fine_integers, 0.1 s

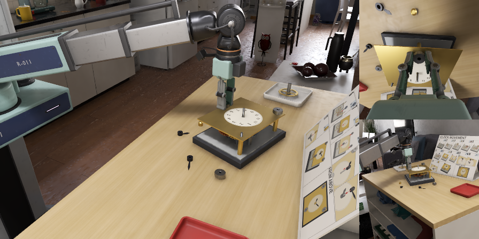R 721 288 103, 0 0 -100, 20 98 0, 25. Base. Camera 996 -444 489, -44 75 -50, 87 50 -1
72129,28793,10350,3171,31252,41,2454,0,0,0

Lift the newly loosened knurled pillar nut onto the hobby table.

72129,28795,10319,-2892,31284,41,0,-2,-18,0
